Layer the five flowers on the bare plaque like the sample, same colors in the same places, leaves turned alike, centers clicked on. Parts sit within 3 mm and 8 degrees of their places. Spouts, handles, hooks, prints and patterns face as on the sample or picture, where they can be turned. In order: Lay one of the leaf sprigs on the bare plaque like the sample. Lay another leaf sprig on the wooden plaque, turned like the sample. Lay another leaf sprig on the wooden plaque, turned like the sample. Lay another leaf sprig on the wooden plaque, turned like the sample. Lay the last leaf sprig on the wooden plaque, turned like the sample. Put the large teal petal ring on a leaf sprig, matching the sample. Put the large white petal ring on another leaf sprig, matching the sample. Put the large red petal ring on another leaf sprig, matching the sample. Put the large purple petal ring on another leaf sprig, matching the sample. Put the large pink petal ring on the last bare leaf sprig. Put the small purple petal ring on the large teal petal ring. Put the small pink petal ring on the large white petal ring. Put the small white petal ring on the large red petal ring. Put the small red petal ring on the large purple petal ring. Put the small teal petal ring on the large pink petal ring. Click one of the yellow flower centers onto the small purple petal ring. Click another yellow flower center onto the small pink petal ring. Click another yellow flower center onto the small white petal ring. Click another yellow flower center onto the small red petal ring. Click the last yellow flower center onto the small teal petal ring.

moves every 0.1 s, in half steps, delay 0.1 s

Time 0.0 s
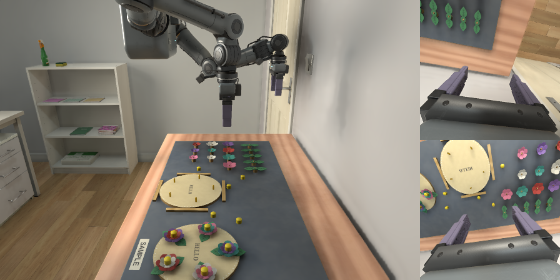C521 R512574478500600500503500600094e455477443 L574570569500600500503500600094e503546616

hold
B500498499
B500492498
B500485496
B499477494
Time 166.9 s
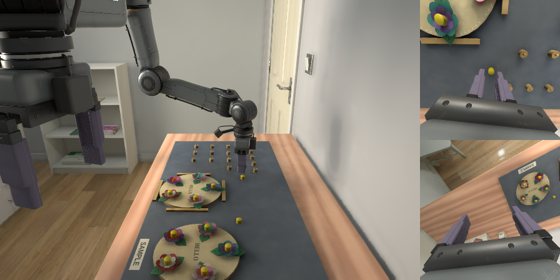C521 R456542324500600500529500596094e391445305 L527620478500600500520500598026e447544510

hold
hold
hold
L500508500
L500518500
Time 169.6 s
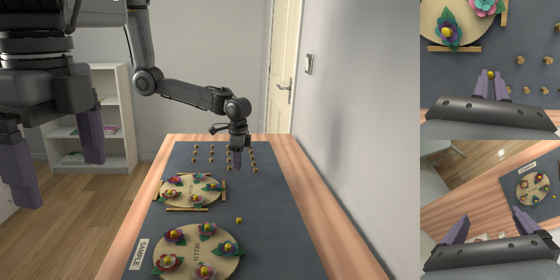C521 R456542324500600500529500596094e391445305 L522618478500600500520500598014e442544511

L402498484
L399500487
L399502487
L399500487
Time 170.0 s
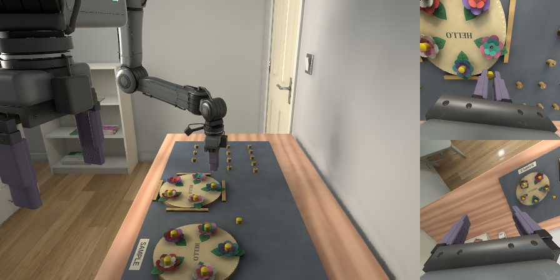C521 R456542324500600500529500596094e391445305 L499617475500600500520500598014e426543517

L399500487
L406498488
L414498489
L431496490
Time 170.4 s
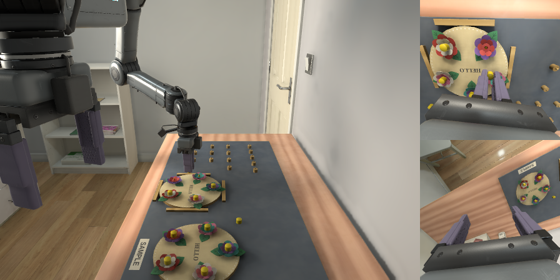C521 R456542324500600500529500596094e391445305 L477617472500600501520499598014e416538530

L447496492
L463498495
L476500497
hold
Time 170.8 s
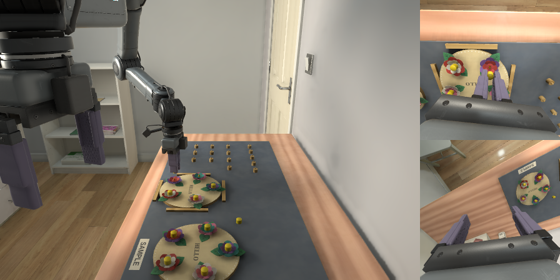C521 R456542324500600500529500596094e391445305 L467616470500600500520500598014e416535539

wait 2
L500500500
hold
L500506500
L501514501
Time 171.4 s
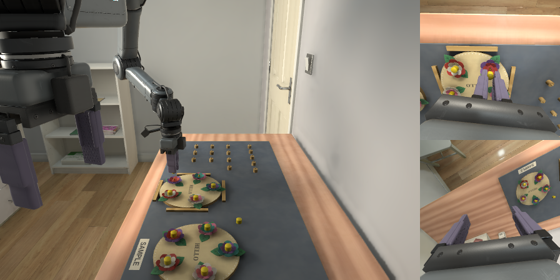C521 R456542324500600500529500596094e391445305 L466616470500600500520500598014e416535540

L501520501
L500524500
L500522500
L501518499e515502505
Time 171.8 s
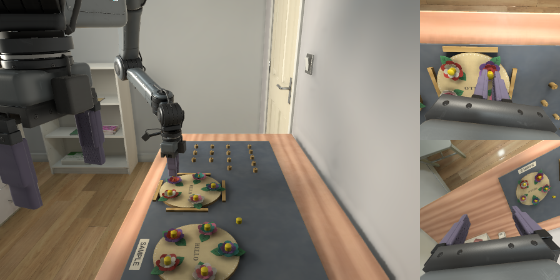C521 R456542324500600500529500596094e391445305 L466620470500600500520500598014e417535540

L500514500e515502505
L500514503e507500502
L497516500e503500500
L497518503e504500502
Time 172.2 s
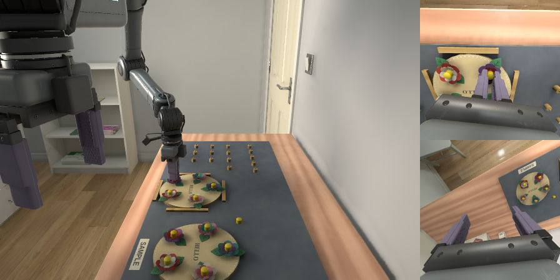C521 R456542324500600500529500596094e391445305 L466623470500600500520500598014e420535540

L496524504e506502503
L494528505500500500500e507502502
L494530505
hold
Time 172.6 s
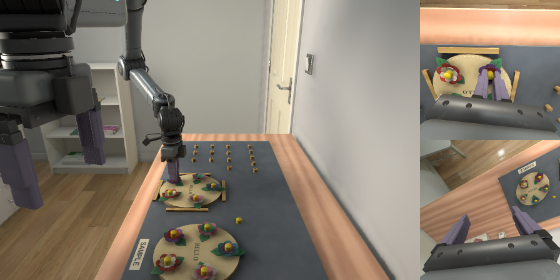C521 R456542324500600500529500596094e391445305 L466624470500600499520500598014e420535540

hold
L496522504
L497516503
L499508501
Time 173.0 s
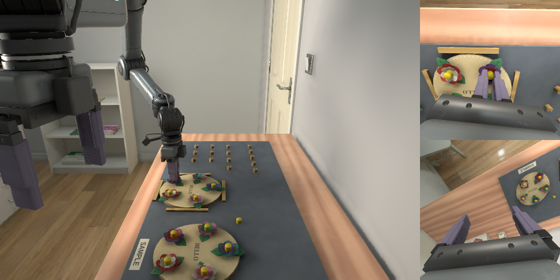C521 R456542324500600500529500596094e391445305 L466624470501600499520501598014e420535541

L500502500501500501511
L500500500
hold
hold
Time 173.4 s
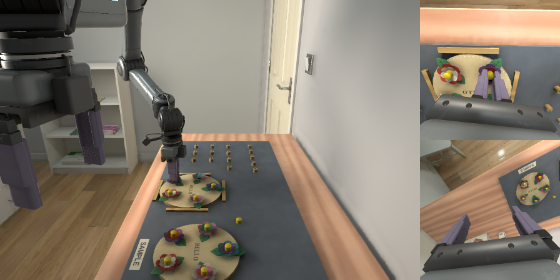C521 R456542324500600500529500596094e391445305 L466624470500600500520500598014e419536540

hold
hold
hold
L500496500
L500494500
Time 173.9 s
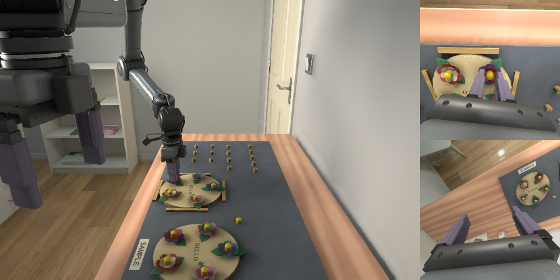C521 R456542324500600500529500596094e391445305 L466624470500600500520500598025e420535540

L500490500
L501486499
L506484492
L515486481
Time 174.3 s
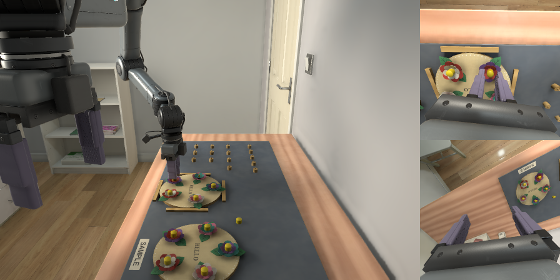C521 R456542324500600500529500596094e391445305 L466621470500600500520500598025e419535540

L534490463
L551492449
L563496435
L569498427
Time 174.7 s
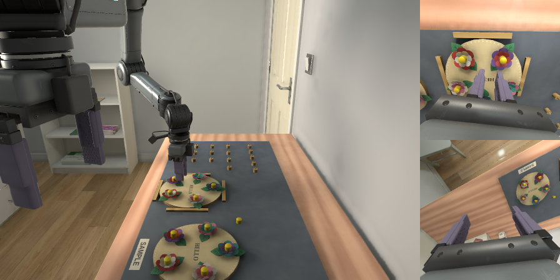C521 R456542324500600500529500596094e391445305 L475619461500600500520500598025e421539532

L573498423
L573500423
L572500424
L572500424
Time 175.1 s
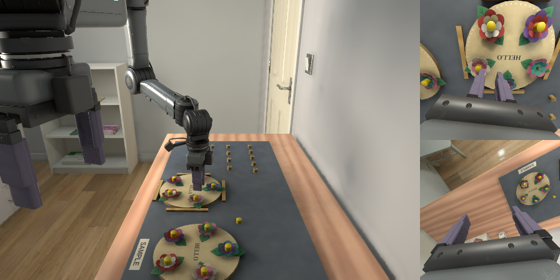C521 R456542324500600500529500596094e391445305 L489619446500600500520500598025e434544514

L572500424
L570502426
L567504431
L561504436
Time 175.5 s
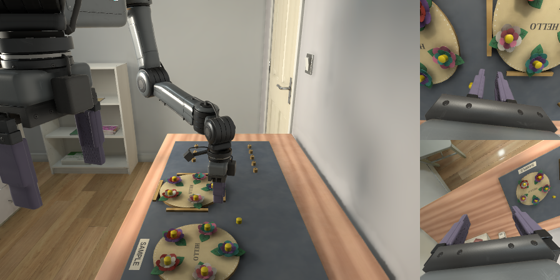C521 R456542324500600500529500596094e391445305 L507619428500600500520500598025e449543497

L549504447
L537506461
L525506474
L515502484
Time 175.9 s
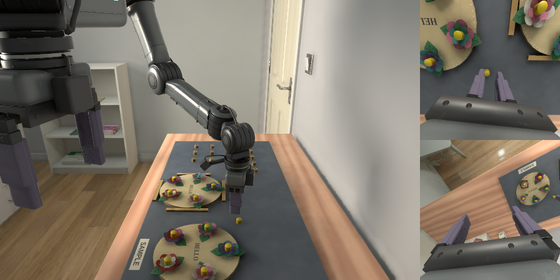C521 R456542324500600500529500596094e391445305 L517620417500600500520500598025e461538484

L506500492
hold
hold
hold
hold
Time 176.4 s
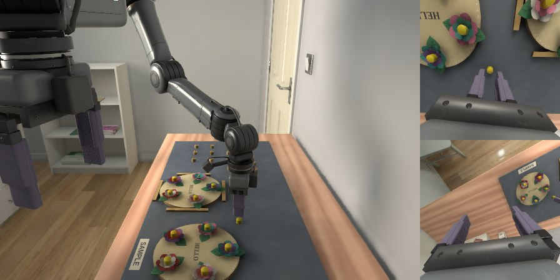C521 R456542324500600500529500596094e391445305 L518620416500600500520500598025e464536481

L500510500
L500518500
L500526500
L500528500
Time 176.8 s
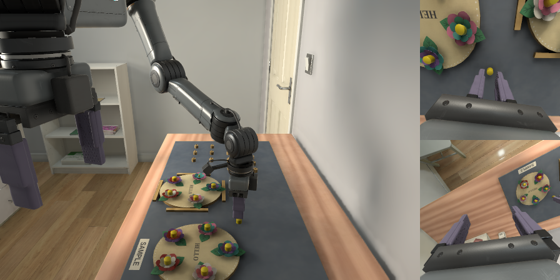C521 R456542324500600500529500596094e391445305 L518623416500600500520500598025e464536481

L501524499
L501516499
L500508500
hold
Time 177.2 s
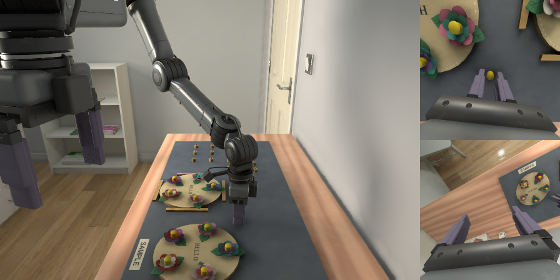C521 R456542324500600500529500596094e391445305 L518628416500600500520500598025e466534479

hold
L500500500500500500475
hold
hold
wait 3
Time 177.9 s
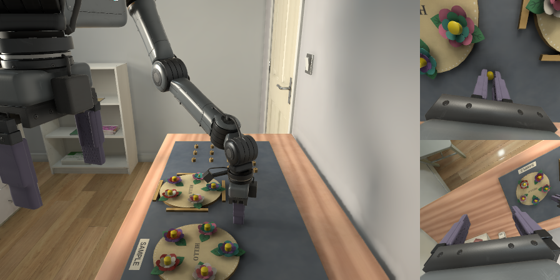C521 R456542324500600500529500596094e391445305 L518628416500600500520500598015e466534479

L500498500
L500494500
L500488500
L500478500
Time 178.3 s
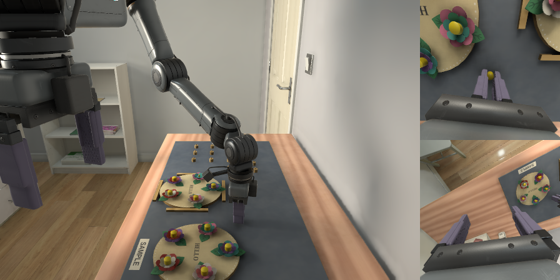C521 R456542324500600500529500596094e391445305 L518627416500600500520500598015e466534479

L499468501
L495466510
L489466521
L480476540
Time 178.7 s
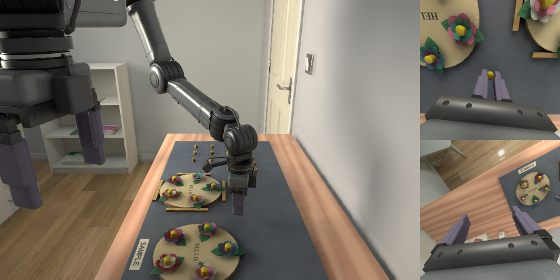C521 R456542324500600500529500596094e391445305 L518620417500600500520500598015e463537482

L470484557
L464492573
L461498582
L458502584
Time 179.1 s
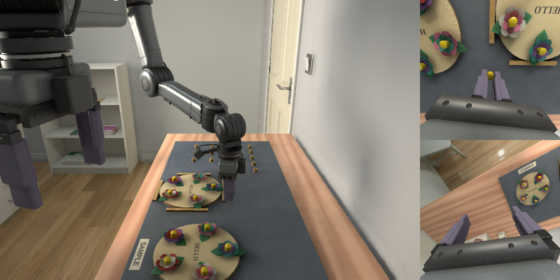C521 R456542324500600500529500596094e391445305 L511617430500600500520500598015e453542494

L459502586
L458502584
L458502584
L458500584
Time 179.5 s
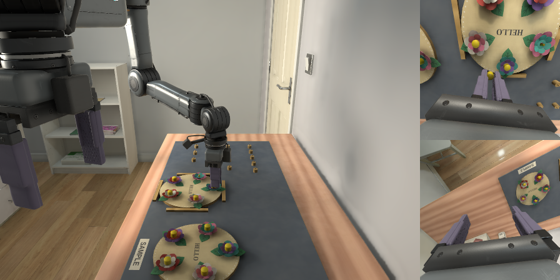C521 R456542324500600500529500596094e391445305 L501617449500600500520500598015e439544508

L460500584
L462498577
L464498570
L472496558e460488533
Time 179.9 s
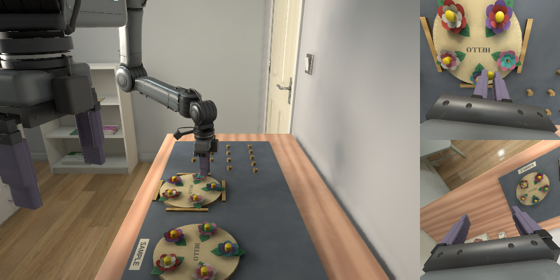C521 R456542324500600500529500596094e391445305 L492616467500600500520500598015e425542519

L479496546
L487498531
L489500515
L495500507
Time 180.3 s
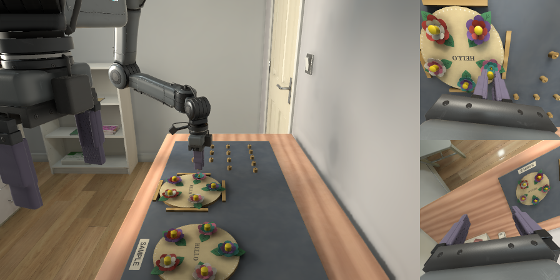C521 R456542324500600500529500596094e391445305 L488616476500600500520500598015e417540524

hold
L500500500
hold
hold
L500506500
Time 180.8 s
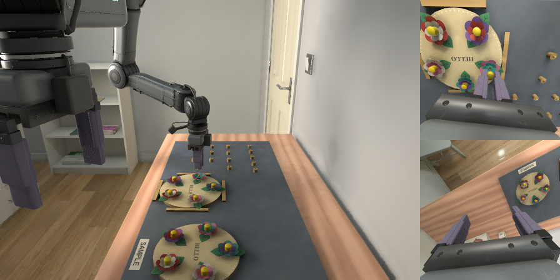C521 R456542324500600500529500596094e391445305 L488616476500600500520500598015e416540525

L500514500
L501520501
L500524500
L500524500
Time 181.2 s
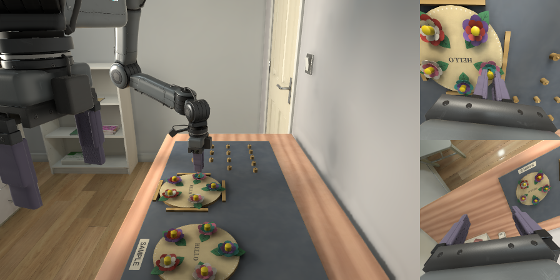C521 R456542324500600500529500596094e391445305 L488619476500600500520500598015e418540526

L500518500
L500514500
L499514499
L499516501
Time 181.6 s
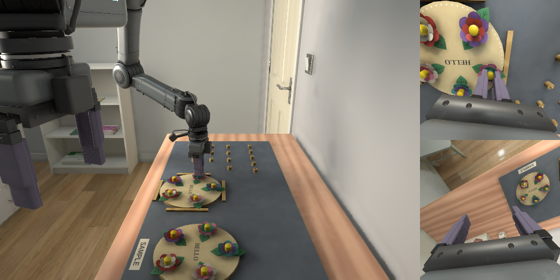C521 R456542324500600500529500596094e391445305 L488623476500600500520500598015e420540527

L497518503
L496522504
L493528504
hold
